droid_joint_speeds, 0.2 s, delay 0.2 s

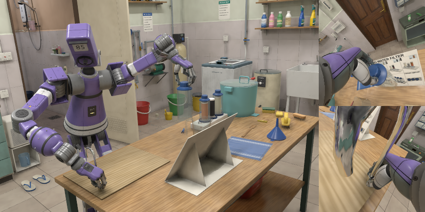R joints 90 48 -91 78 108 -36 -20, 547 -165 39, -17 21 -96, 78 63 0, 14, tips 15 28 125, 24 57 126, 6 58 126, -10 40 66. L joints 151 45 -109 82 80 -90 67, 586 304 450, 0 0 -100, -81 -59 0, 37, tips 15 -20 124, 23 -73 125, 7 -72 126, -10 -43 56. Torso joints 457. Base. Camera 1702 -518 742, -82 50 -28, 53 85 -5

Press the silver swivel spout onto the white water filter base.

[0.12, 0.06, -0.03, 0.10, -0.01, -0.06, 0.09, 1.00, 0.000, 0.000, 0.000, -0.002, -0.005, -0.003, 0.000, 0.000, 0.000, 0.000, 0.000, -0.012, 0.00, 0.00, 0.00, 0.00, 0.00, 0.00, 0.00, 0.77, 0.000, 0.000, 0.000, 0.000, 0.000, 0.000, 0.000, 0.000, 0.000, 0.000, 0.000, 0.000, 0.000, 0.000, 0.000, 0.00]
